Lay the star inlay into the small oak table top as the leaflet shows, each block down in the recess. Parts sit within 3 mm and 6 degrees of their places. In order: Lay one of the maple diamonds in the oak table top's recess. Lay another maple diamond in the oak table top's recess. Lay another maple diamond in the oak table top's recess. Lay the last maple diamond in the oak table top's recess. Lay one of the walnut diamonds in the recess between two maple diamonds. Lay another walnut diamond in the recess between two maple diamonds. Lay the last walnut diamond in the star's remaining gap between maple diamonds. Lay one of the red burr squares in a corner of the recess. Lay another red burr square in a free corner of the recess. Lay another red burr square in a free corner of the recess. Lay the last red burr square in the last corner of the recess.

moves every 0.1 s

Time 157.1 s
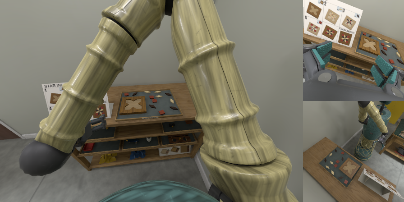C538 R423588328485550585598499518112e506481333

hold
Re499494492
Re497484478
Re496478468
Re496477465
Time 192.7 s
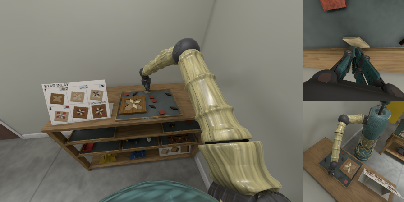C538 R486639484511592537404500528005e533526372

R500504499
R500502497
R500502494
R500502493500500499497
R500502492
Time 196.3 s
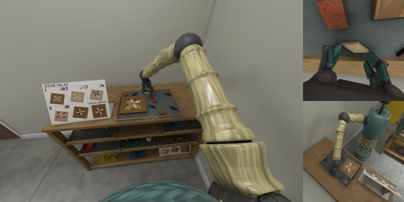C538 R487641477511592538404500528074e533522370

R500500500500500500490e496499499
R500500500500500500490
hold
hold
hold
hold
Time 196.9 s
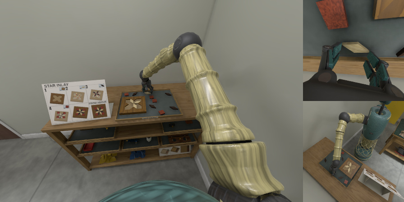C538 R487641477511592538404500528074e532521369

hold
R499493499
R497486496
R490477488500496500500
R483474478500492500500
R476480470500489500500e500474486
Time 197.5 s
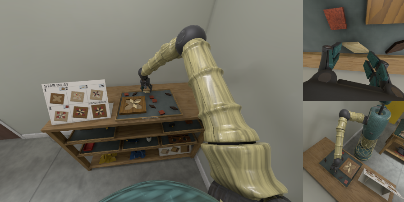C538 R483632472508592539402500522074e534514366

R473491466499487500500e497479488
R472498466499485500500
R472500467500485500500
R474500467500484500500
R474499468499484500500e502490494
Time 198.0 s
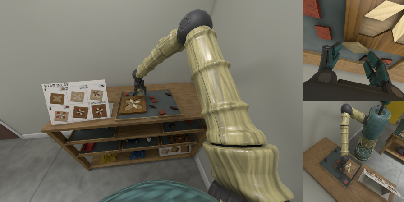C538 R468630454498592540400500495074e533505360

R474499468499484500500
R474500468500484500500
R473500467500485501500
R472500465499485501500e499494495
R472502464499486500500
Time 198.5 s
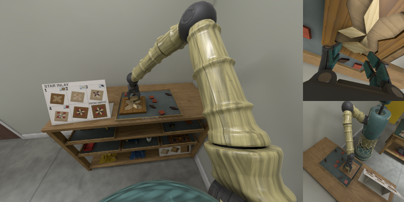C538 R453631436487592537406500467074e532500357

R473503466500487500500
R480505475500491500500
R488506484499495500500
R494505493
R498504497
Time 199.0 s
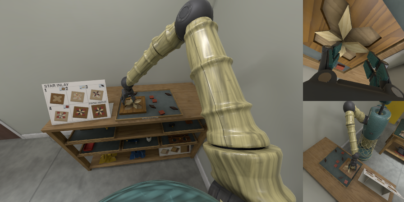C538 R444633425482592534412500453074e529500356

hold
hold
hold
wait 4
R500503500
R500506500e495501500
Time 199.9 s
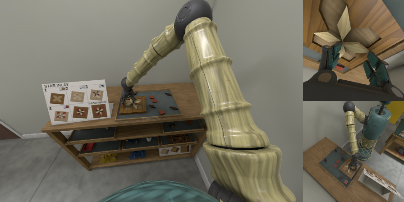C538 R444634424482592534411500453074e528500356

R500505500e495500500
R500502500e498500500
R500501501
R500502501500499501510
R500501501500499501508
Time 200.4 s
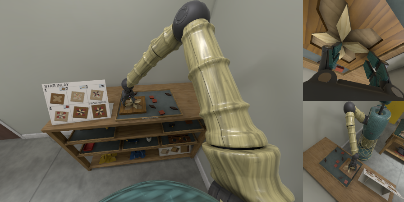C538 R444636425482592534412500453074e528501357

R500500500500500500500
hold
hold
hold
hold
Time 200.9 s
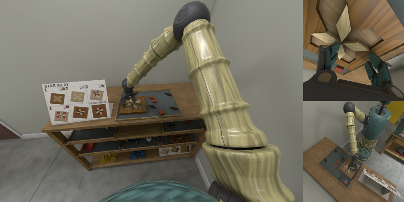C538 R444636425482592534412500453082e528501357

hold
hold
Re487493492
Re476488486
Re474488485
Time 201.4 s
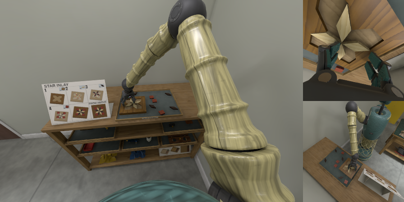C538 R444636425481592534412500453082e523498354

Re477490486
Re478492487
Re479493488
hold
hold
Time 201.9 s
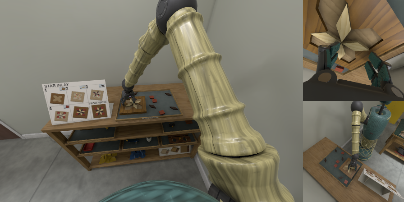C538 R444636425481592534412500453082e513495348

hold
R502494500e500495496
R506487499500500500490e507491494
R519483498
R534485498500499500483
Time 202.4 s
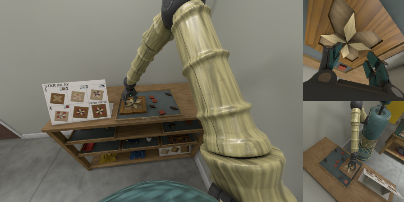C538 R450631425482592534412500453069e516491346

R543490500499498500500
R545497499499498499484e539493502
R545500498499498499500e536493500
R545500497499498499495e538495500
R546500498499498499500e547499502
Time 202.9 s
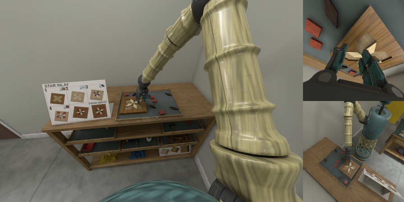C538 R475629423481593532414500449042e538487346

R546501499499498499500e552503503
R545503499e547504502
R541505498499499500500e539503500
R530507498499499500500e524503500
R518508499e511504501
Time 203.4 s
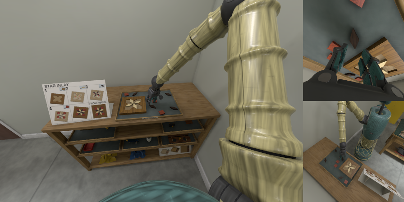C538 R495632423480593531415499447042e559488347

R508507500e502503502
R501503500500500499500e499501501
R499501499
hold
R500500500
hold
